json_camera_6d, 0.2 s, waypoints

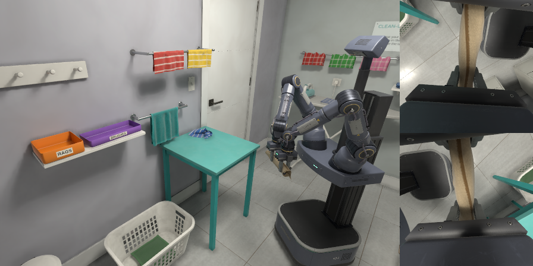R 470 165 1413, 0 92 40, -99 5 -13, 29. L 486 213 1306, -1 91 40, 99 -5 13, 30. Base. Camera 796, 1 -92 -40
{"right": {"position": [0.470, 0.165, 1.413], "rotation": [0.141, 0.399, -0.906, -0.990, 0.055, -0.130], "gripper": 0.029}, "left": {"position": [0.486, 0.213, 1.306], "rotation": [-0.142, -0.401, 0.905, 0.990, -0.049, 0.134], "gripper": 0.030}, "base": [0.000, 0.000, 0.000]}

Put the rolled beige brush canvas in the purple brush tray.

{"right": {"position": [0.470, 0.165, 1.413], "rotation": [0.143, 0.399, -0.906, -0.990, 0.054, -0.133], "gripper": 0.026}, "left": {"position": [0.486, 0.212, 1.306], "rotation": [-0.140, -0.399, 0.906, 0.990, -0.049, 0.131], "gripper": 0.026}, "base": [0.001, 0.001, -0.005]}
